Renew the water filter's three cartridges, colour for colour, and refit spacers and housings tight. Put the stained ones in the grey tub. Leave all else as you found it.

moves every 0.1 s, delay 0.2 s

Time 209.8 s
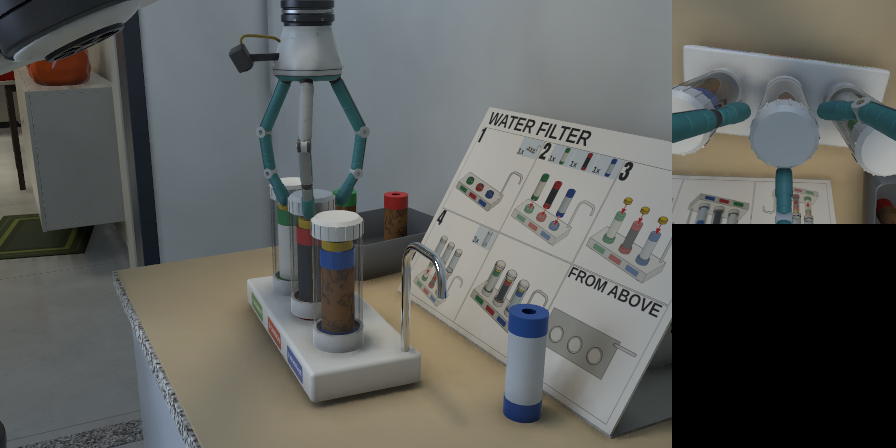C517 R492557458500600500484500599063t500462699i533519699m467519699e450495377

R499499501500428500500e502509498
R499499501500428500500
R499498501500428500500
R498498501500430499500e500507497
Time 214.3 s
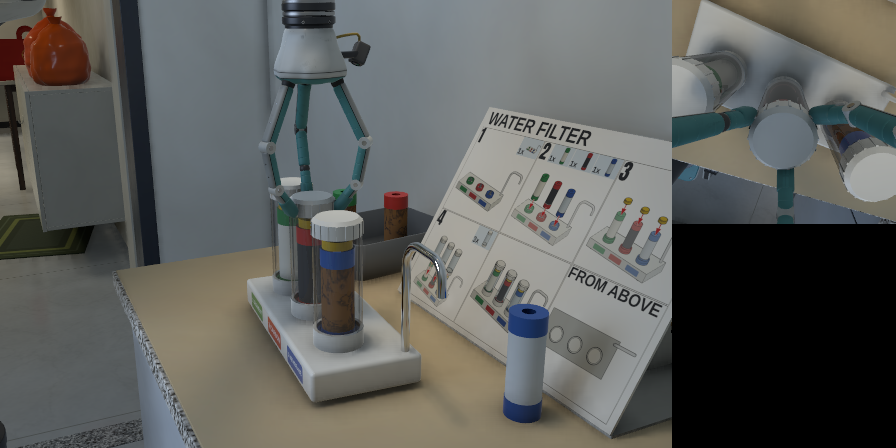C517 R492557459500600500522500403050t500469699i526514699m473517699e446484379

hold
hold
hold
R498499501500500500500
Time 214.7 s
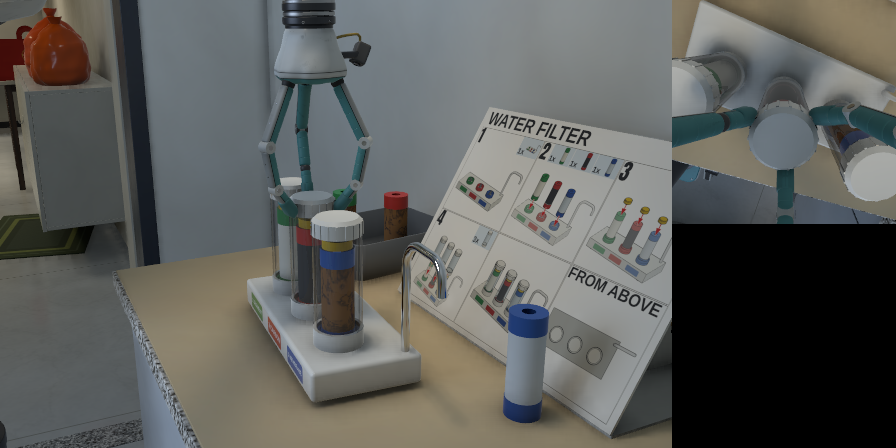C517 R492557459500600500522500402050t500469699i526515699m472517699e446484379

hold
hold
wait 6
R498498500500498500500t500510498i487495497m513491497
R497498499500495500500t500501500i499499500m501499500
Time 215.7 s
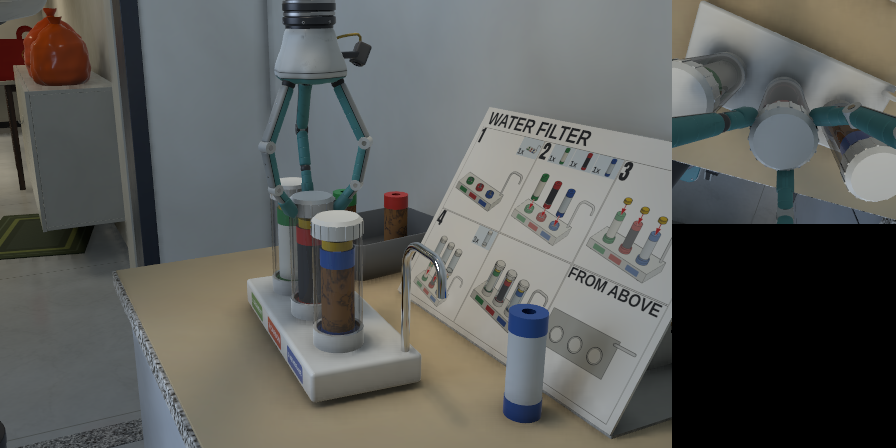C517 R492557459500600500522500402050t500469698i526516699m472518699e446484379

R497498499500487500500t500499500i501500500m499500500
R497499499500477500500t500499500i501501500m499501500
R498499500500459500500t500499500i501501500m498502500
R498499501500442500500t500498500i501501500m497502500e503510497
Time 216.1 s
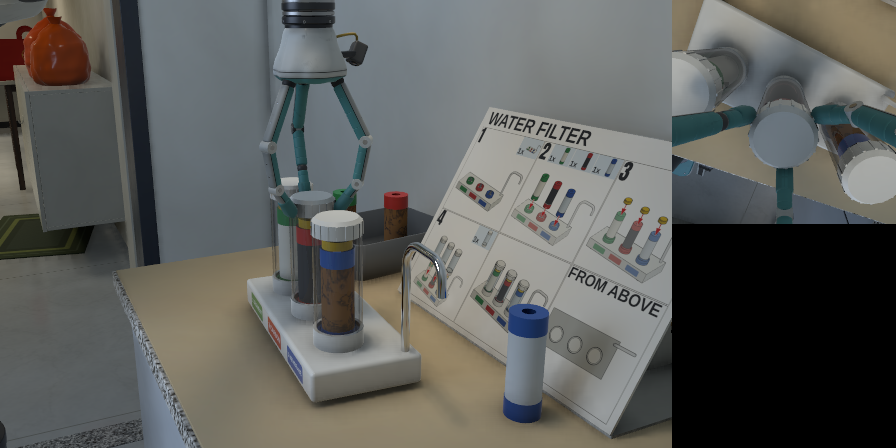C517 R492557458500600500535500406054t500467699i528517700m471518699e446485379

R499498501500432499500t500496500i503501500
R498498501500428499500t500497500e502509497
R498498501500427500500t500499500i503501500
R499499501500427500500t500499500m499500500
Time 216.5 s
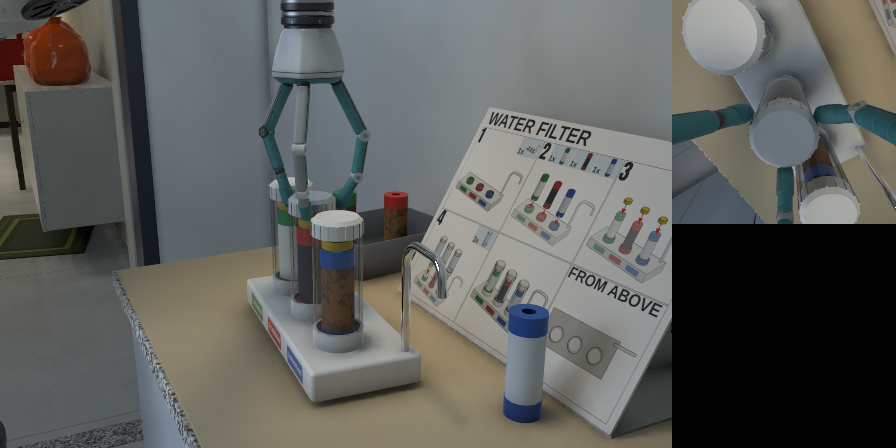C517 R492557458500600500590500456060t500463699i530518700m468519699e447488378

R499499500500427500500e504512498
R499499500500427500500i501500500
R498499501500427500500m499500500e502508498
R499499501499427500500
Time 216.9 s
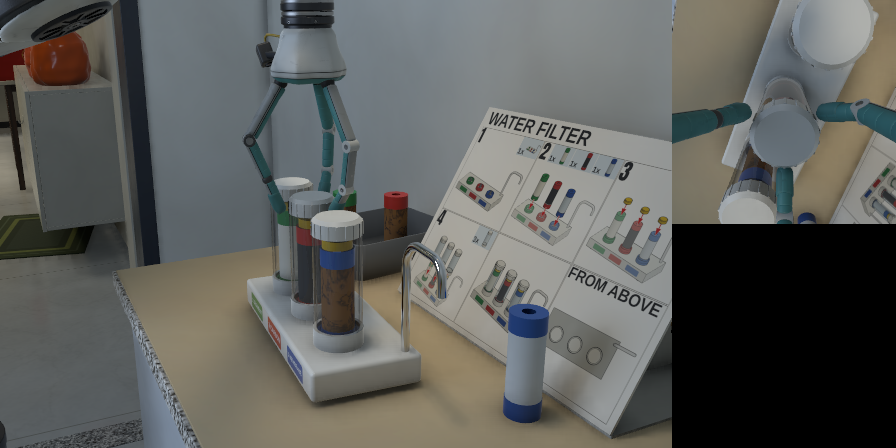C517 R492557458500600500591500542062t500462699i532519700m468519699e449492377

R499499501499427499500e502508498
R499499501500427500500t500499501
R498498501500427500500e501508497
R498499500500427500500
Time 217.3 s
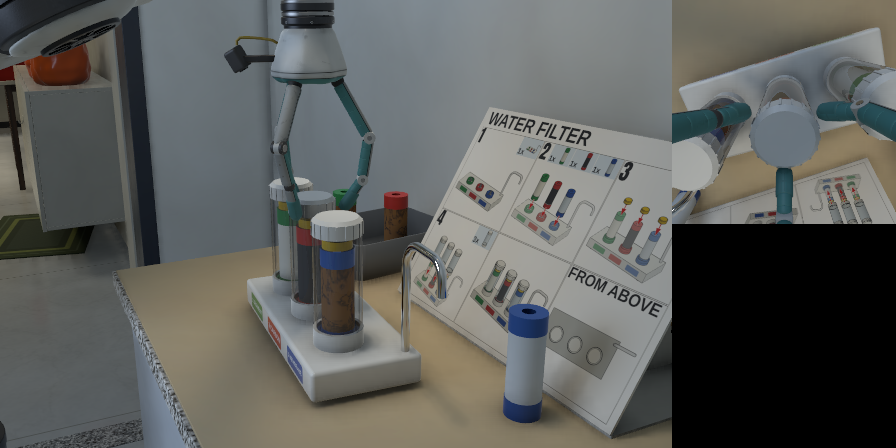C517 R492557458500600500524500597063t500462699i532519700m467519699e450494377

R499499500500427500500
R499499501500426500500e502507499
R499498501500426499500
R498498501500427499500
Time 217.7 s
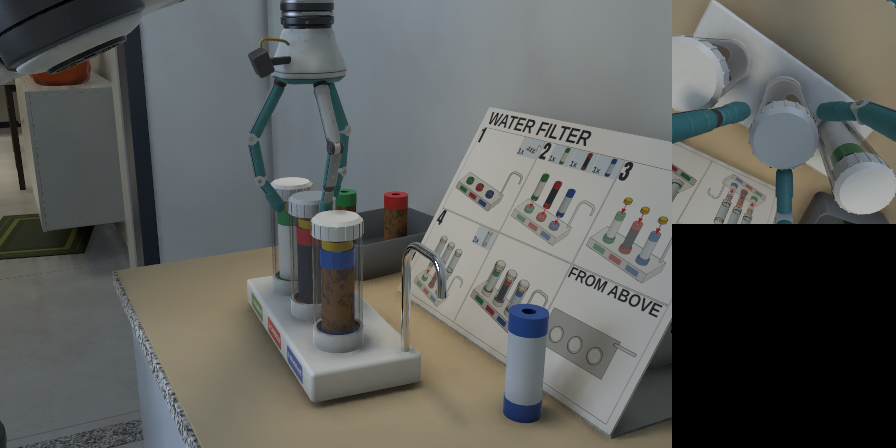C517 R492557458499600500439499580063t500461700i532519700m467519699e451497377

R498499501500427499500e502508499
R499499501499429500500
R499499501499436500500
R498499501500448500500e500505498
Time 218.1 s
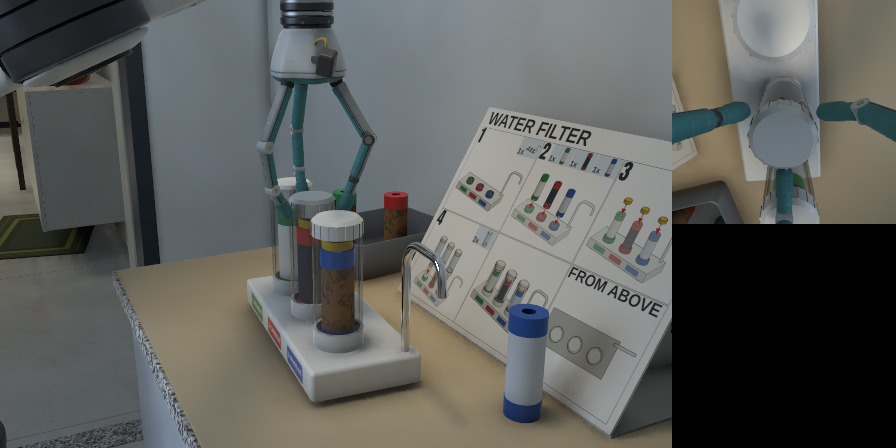C517 R492557458500600500400500503063t500461700i532519700m467519699e452499377

R498499500500467500500
hold
hold
R499498501
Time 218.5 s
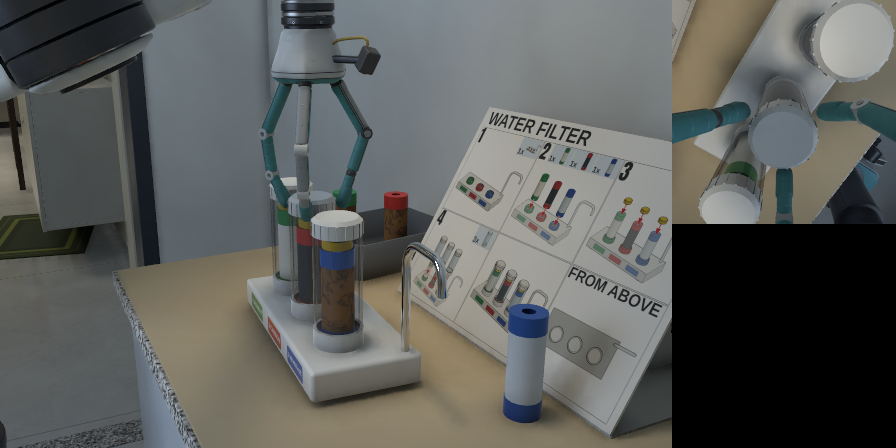C517 R491557458500600500410500457063t500461700i532519700m467519699e452499377

hold
Rt500503500i498498500m502498500
R499499501500502500500t500509500i493496500m507496500
R498499501500504500500t500502500i499499500m501499500
R498499501500511500500t500509498i488494498m511493498
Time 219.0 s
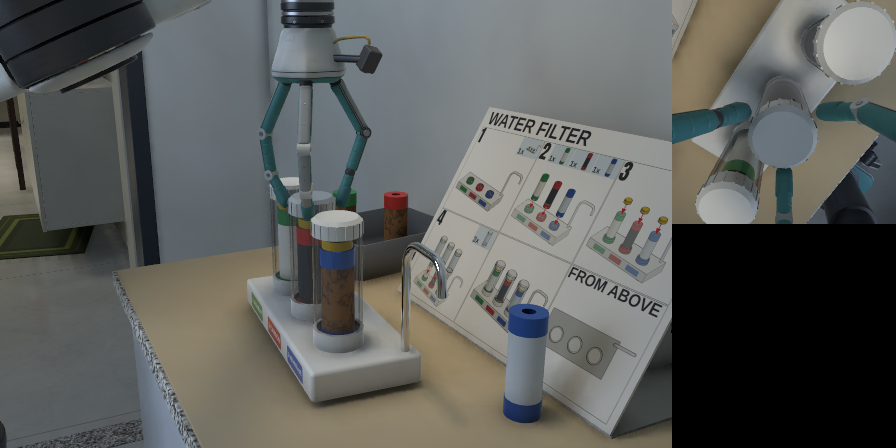C517 R492557458500600500410500457057t500465700i530517700m470518699e452499377

R498499501500518499500t500520494i475486492m525486492
R499499501500531499500t500532490i462478485m538478485
R499498500500542500500t500532489i461478483m539477484
R499498500500552500500t500531490m538477484e496496497
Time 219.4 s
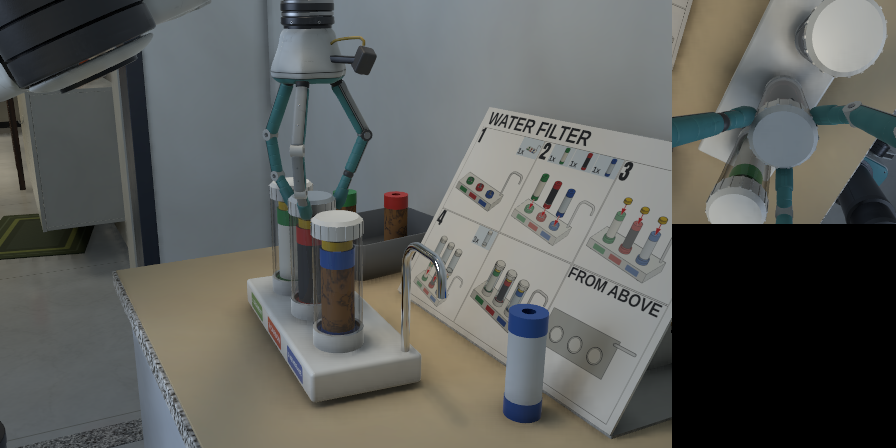C517 R492557458500600500404500470048t500469699i526515699m474516699e452499377

R498498500500558500500
R498498500500562499500i461477484m538476484
R498498501500563500500e497496498
R498498501500564500500
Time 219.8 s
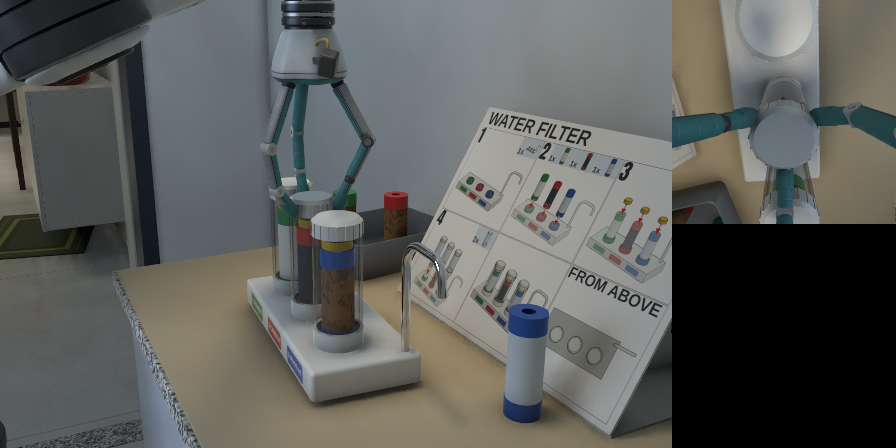C517 R492558458500600500405500533048t500470698i526515699m474516699e451498377

R498498501500564500500
R498498501500563499500e497494500
R498498500500563499500
R499498500500563500500
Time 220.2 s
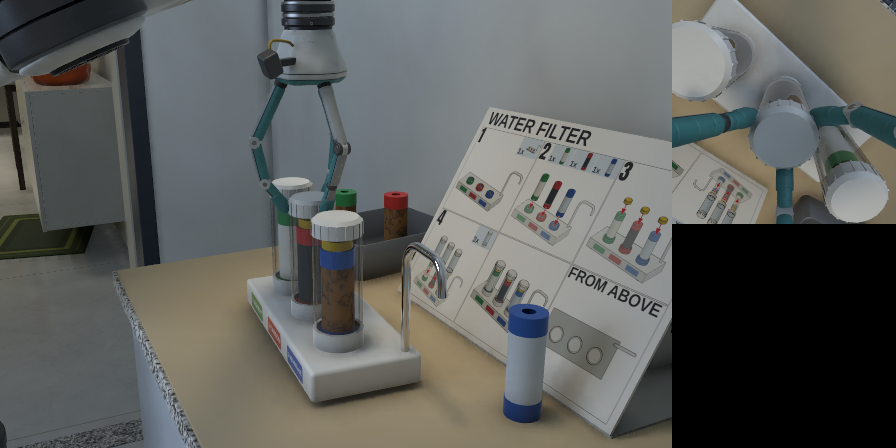C517 R492558458500600500464500593048t500470698i526515699m474516699e451496377

R499498500500564500500e497495499
R499498501500564500500
R499498501500563500500
R499498500500563500500e498495501
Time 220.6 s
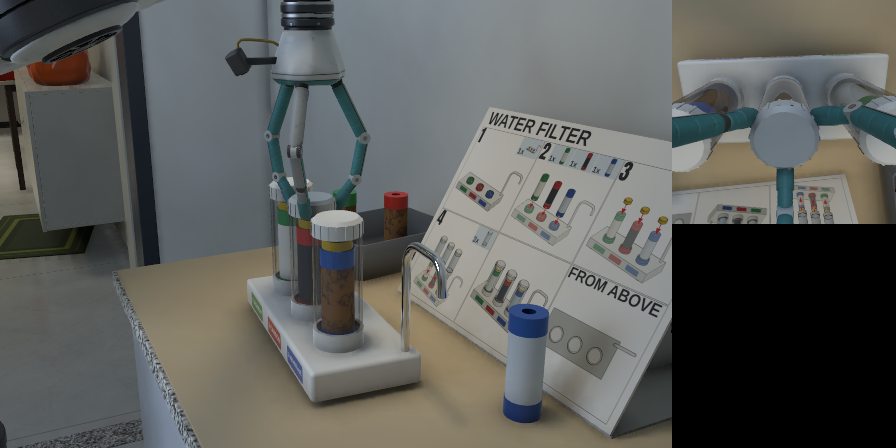C517 R492558458500600500540500592048t500470698i526515699m474516699e450494377

R499498500500563500500
R499498500500564500500e497493501
R498498500500562500500
R499498500500555500500
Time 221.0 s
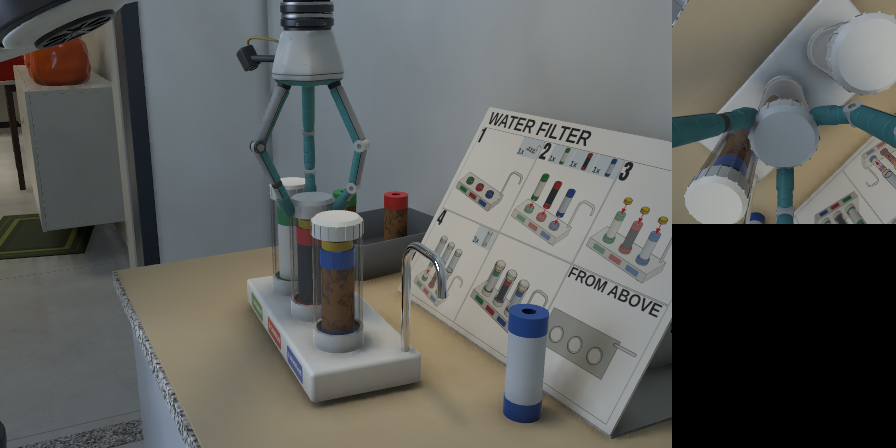C517 R492558458500600500592500538048t500470698i526515699m474516699e449491377

R499498500500546500500e498495501
R499498500500537500500
R498498500500529500500
R498498500500525500500t500530491i459479483m536475484
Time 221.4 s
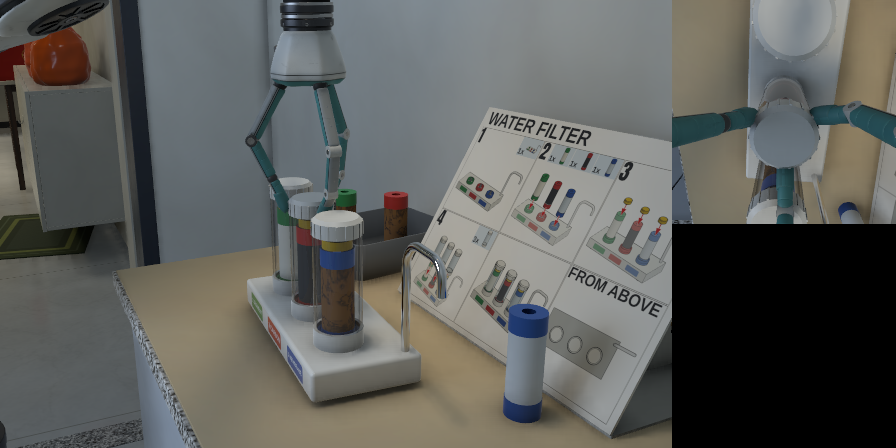C517 R492558458500600500598500479048t500470698i527514699m475516699e448489378

R499498501500523500500
R499498501500521500500i458481483m534473484
R499498501500519500500
R499498501500518500500
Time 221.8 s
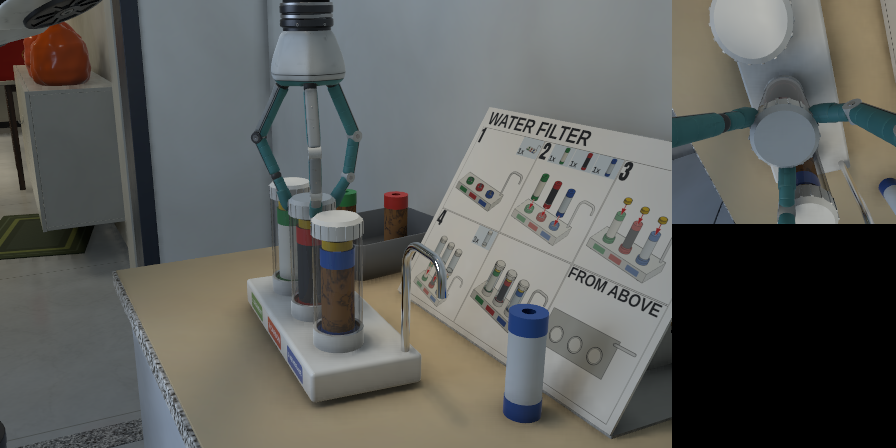C517 R492558458500600500588500453048t500470698i528514699m476517699e448489378

R499498501500518500500e498497500
R499498501500514500500i457482483m533472484
R499498501500511500500
R500498501500508500500i454486483m530469485
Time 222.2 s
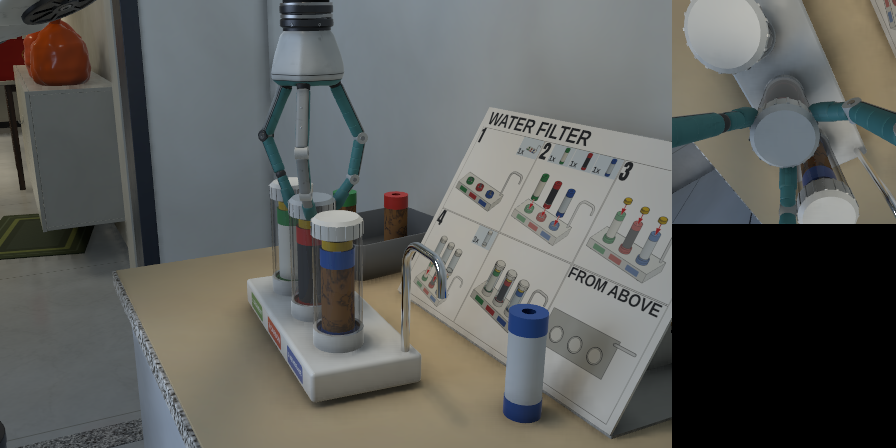C517 R491558458500600500577500436048t500470698i530512699m478519698e447487378

R499499501500498500500i453488483m528467485
hold
Ri452489482m527466485
hold
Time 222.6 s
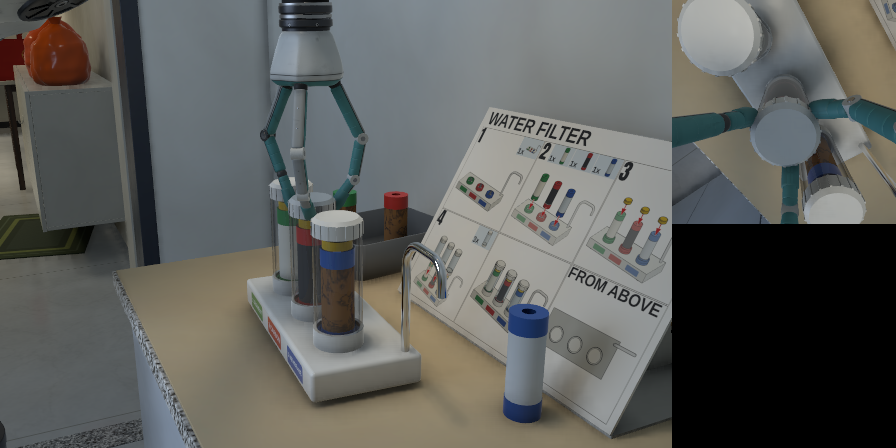C517 R491558458500600500577500437048t500470698i530512699m478518698e447488378

hold
R499499501500501500500t500518496i472490492m518479493
R499499501500500500500t500503499i495499499m503496499
R499498501t500499500i501500500m499500500
R499496501t500499500i501501500m499501500
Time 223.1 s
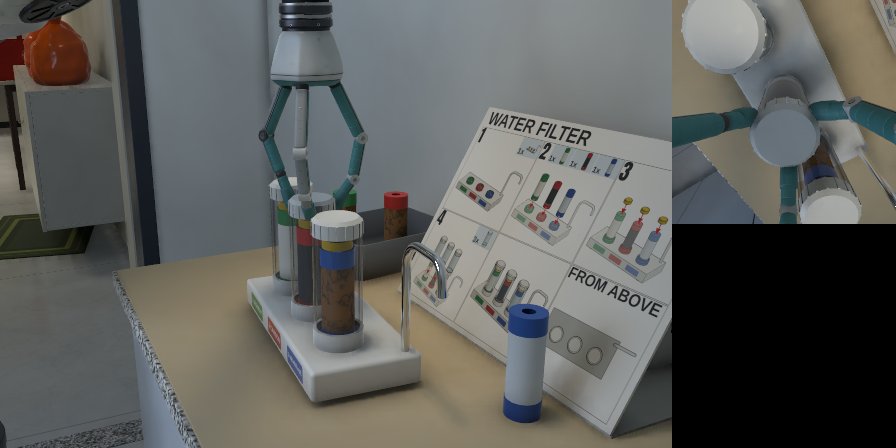C517 R491558458500600500579500438049t500469698i530513699m477518699e447488378

R499490501t500499500i501501500m499500500
R498482501t500498500i501502500m498500500
R499473499500505500500t500493500i505505500m491503500
R500468496500511500500t500491500i505506500m489503500
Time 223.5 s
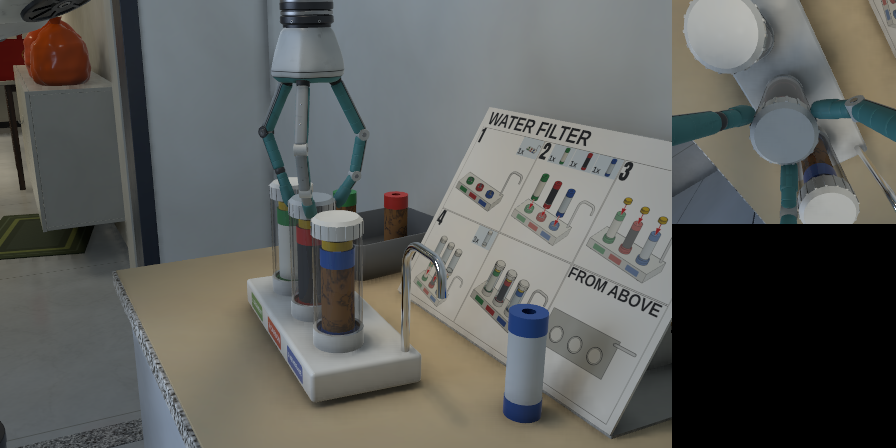C517 R491555458500600500578500438054t500466699i532514699m475520699e447487378

R502471490500517500500t500494501m492501501
R504478485499520500500e491495494
R505486482500521500500i500501500
R506491481500521500500
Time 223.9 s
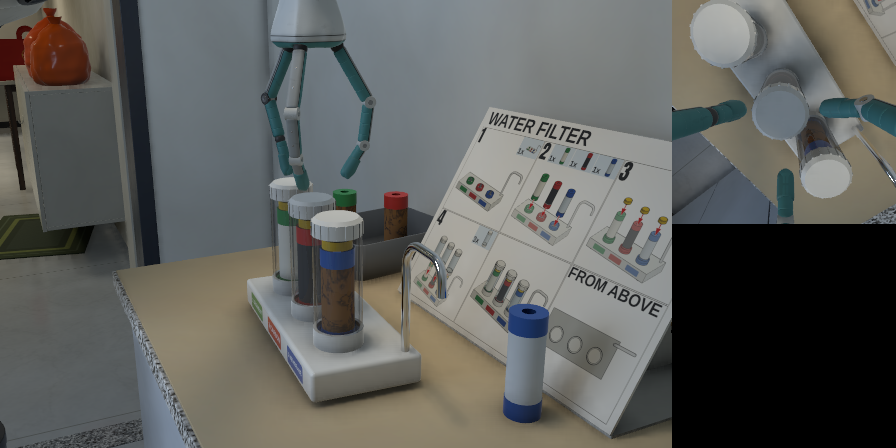C517 R493546455500600500566500425071t500458699i537520699m464522700e445484378

R506496480500522500500i500501500
R506499480499522500500
R506501480499522500500
R506504480500522500500
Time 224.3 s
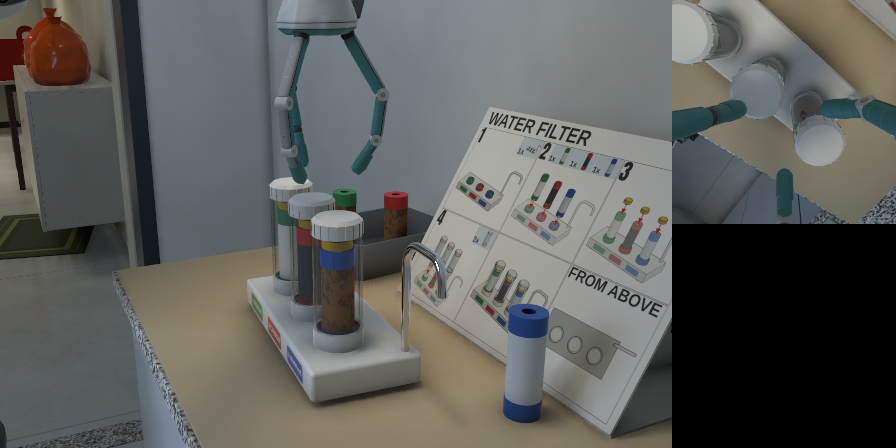C517 R495544448500600500544500410071t500458699i536520699m464521700e442486374

R506508480500522500500e493510488
R506511480500521499500
R504512485499517499500
R502511491499512499500
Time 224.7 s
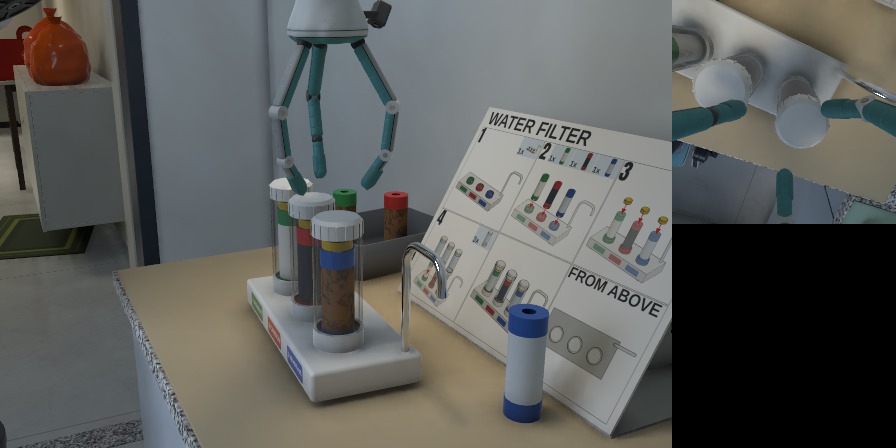C517 R498547441500600500519500402071t500458699i536521699m464521700e440489371

R501508496500506500500e501511496
R499503499
hold
hold
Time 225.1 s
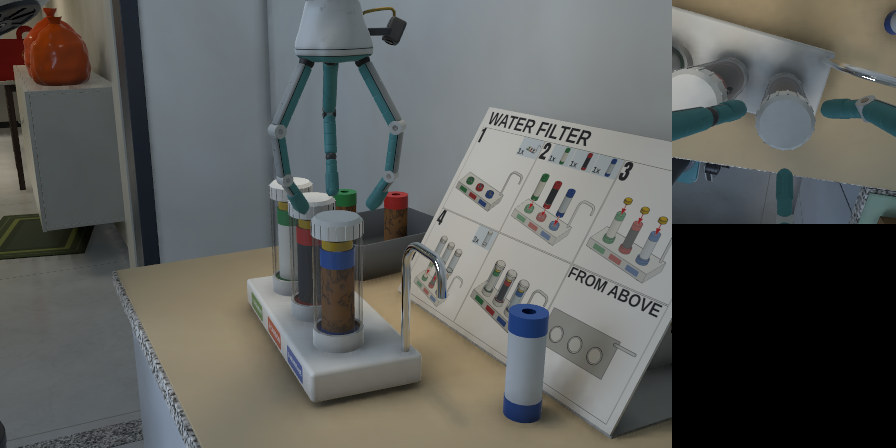C517 R499550438500600500508500400071t500458699i536521699m464521700e440492369

hold
R499507501t500503500i498499501m502498500
R499516501t500505500i496498501m504497500
R499519500t500505500i496498500m504497500
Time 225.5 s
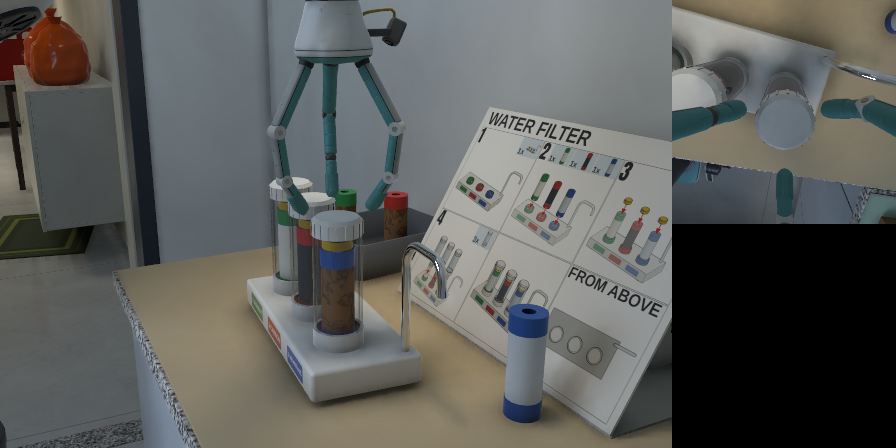C517 R499551438500600500508500400070t500459700i536520699m465521700e440492369

R499515500t500505500i495497500m505497500
R499509500t500505500i495497500m505497500
R499504501t500505500i495498500m505497500
R499501501t500505500i495497500m505497500
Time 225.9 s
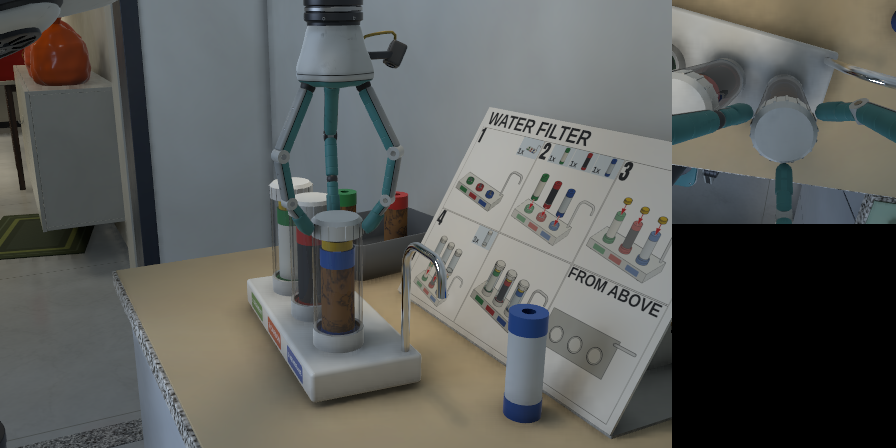C517 R499557438500600500508500400056t500466700i530517700m471517700e440495368

R498500501t500501500i495497500m501499500
R498500501499495500500t500511497i486492496m515491496
R498500501499489500500t500523493i471483489m530483489
R498500501500480500500t500533489i460476482m541477482
R498499501500472500500i462475483
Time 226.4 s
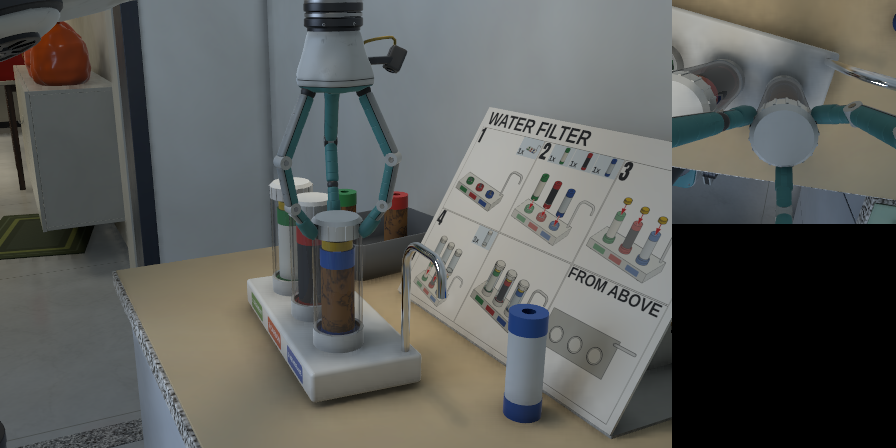C517 R499558438500600500511500401049t500469699i527516700m473515700e440495368

R498499500500460500500t500530490i465473484m543480482e500505498
R497499500500449500500i466472484m543482483
R497498500500439500500i466471484m544482483e500505498
R498499500500432500500
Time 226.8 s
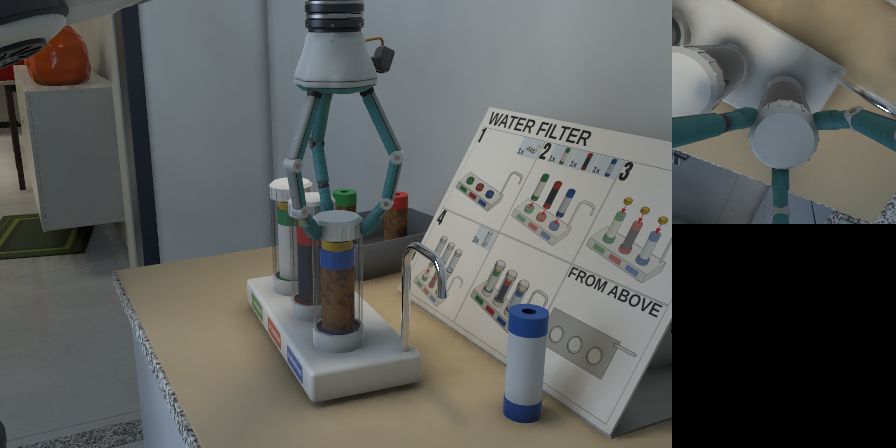C517 R499558438500600500546500411048t500470698i524518699m472513699e441496368

R499499500500429500500i462474484m541478483e501505499
R499499501500427500500
R499498501500427500500
R499499501500427500500e501505499
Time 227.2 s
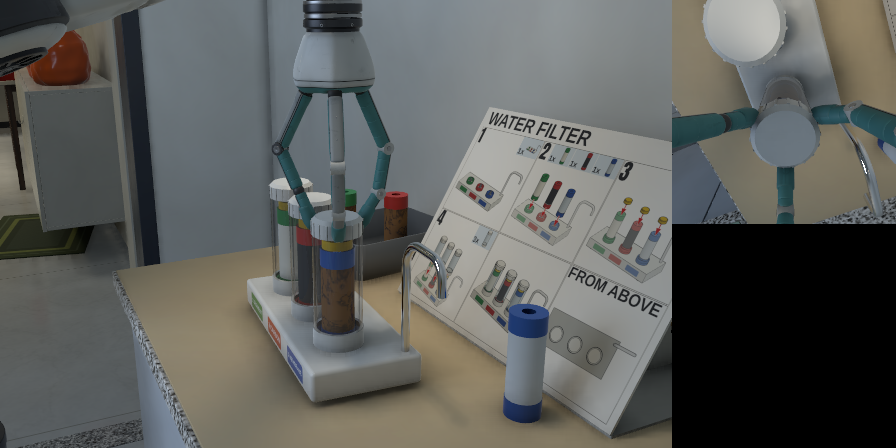C517 R499558438500600500596500473047t500470698i527515699m475516699e441497368

R499499501499427500500
R498499501499427500500t500530491i461476484m540478483
R498499501499427500500e501506499
R498498501500427501500
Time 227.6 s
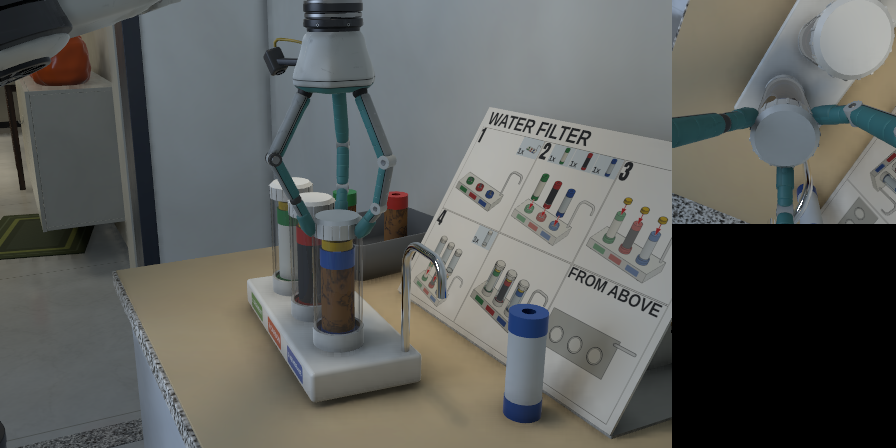C517 R499558438501600500582499558047t500470698i527515699m475516699e441499367

R498498501499427500500
R498499501499427500500e500503499
R498499501499427500500
R498499501499427500500
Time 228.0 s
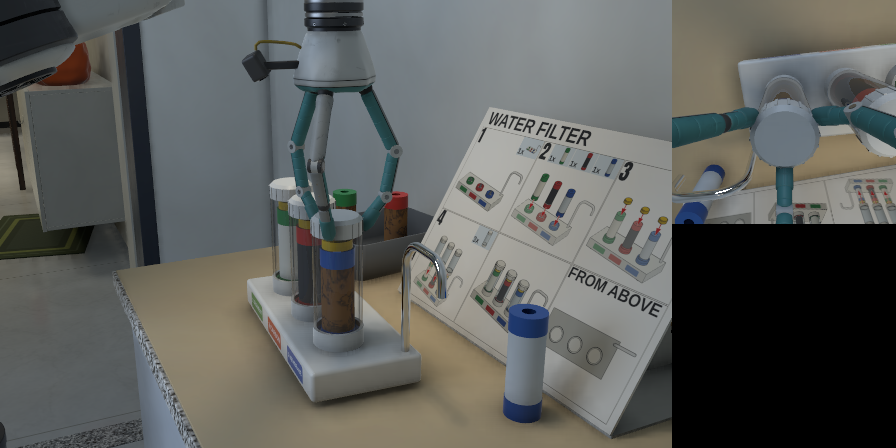C517 R499557438500600500507500600047t500471698i526516699m474516699e442501367

R498499501499427500500
R498499501500427500500e500506498
R498499501500427500500
R498499501499427500500
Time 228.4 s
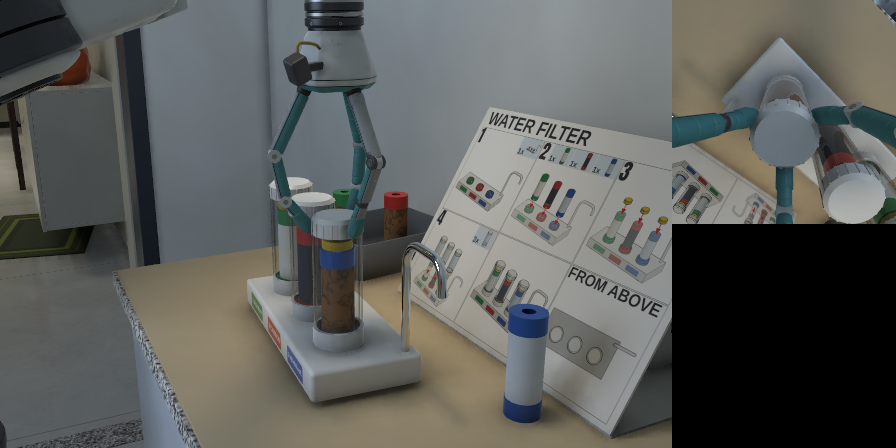C517 R499557438500600500427500568047t500470698i526516699m474515699e443502367

R498499500499427499500e500504499
R498499500499429500500
R498499500500437500500i461475483
R498499500500448500500
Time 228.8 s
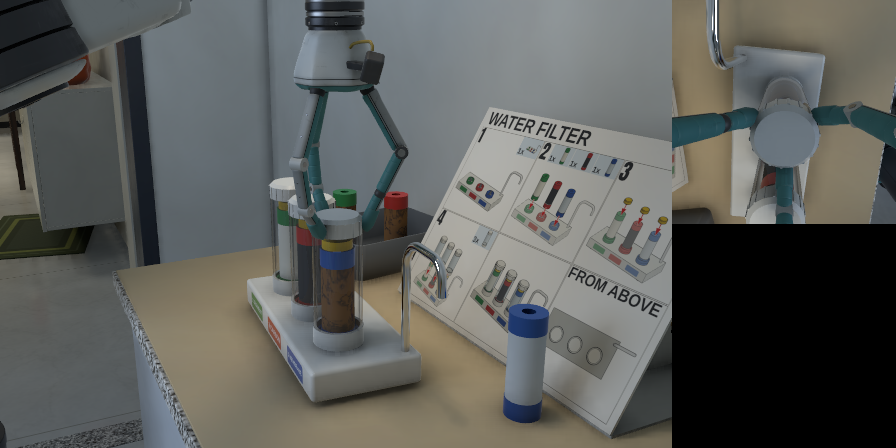C517 R499557438500600500401500486047t500470698i526516699m474515699e443503368

R498499500500467499500
R498499500500484499500
hold
hold
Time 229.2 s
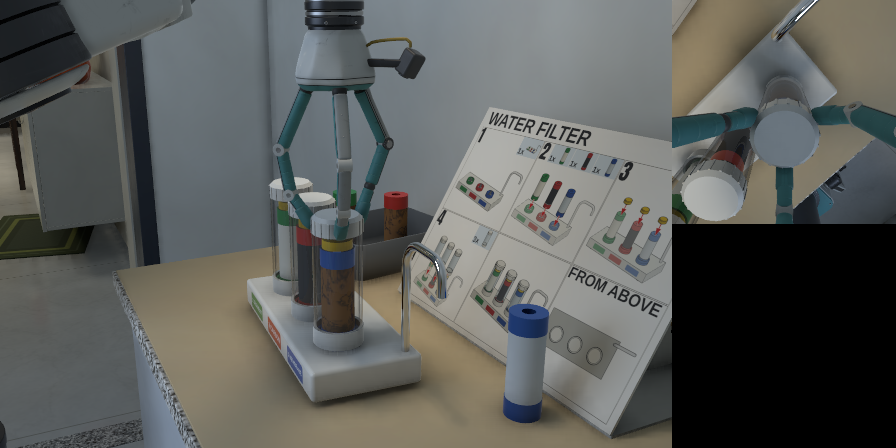C517 R499557438500600500423500436047t500470698i526516699m474515699e443504368

hold
R498499500500501500500t500523494i470481489m531483489e498498499
R498499500500503500500t500508498i490493497m511494497
R498499500500505500500t500499500i500501500m499500500
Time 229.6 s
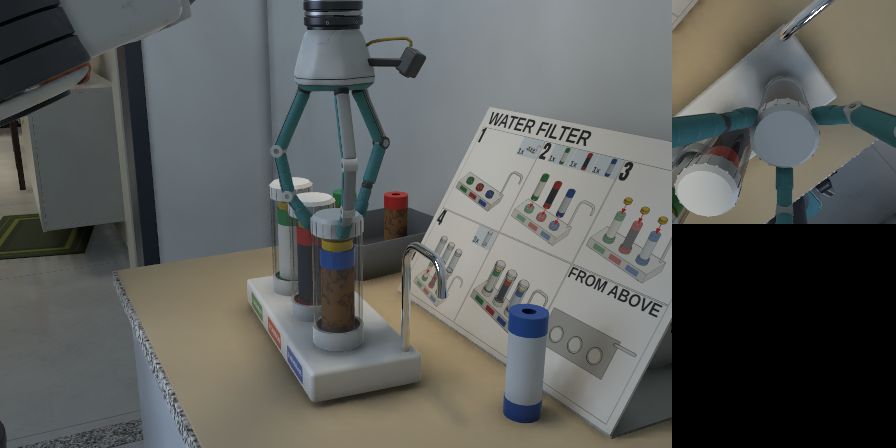C517 R499557438500600500426500433047t500470698i527515699m474515699e443504367

R499499500500509500500i501501500m499501500
R499499500500518500500t500499500i501502500m498501500
R499499501500530500500t500499500i501502500m498501500
R499499501500546499500t500496500i504503500m495503500
